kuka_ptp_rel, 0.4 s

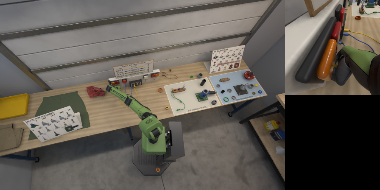R joints 40 43 37 -87 151, 444 -682 34, 35 -43 -84, -94 -18 -30, 1, tips 14 36 104, 18 59 107, 6 45 63, -10 44 56. Torso joints 670. Base. Camera 121 221 1600, 0 -46 -89, -100 -1 0

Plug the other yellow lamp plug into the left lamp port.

PTP_REL {A1 0.04, A2 0.06, A3 -0.23, A4 0.52, A5 0.20}
GRIP(0.0)
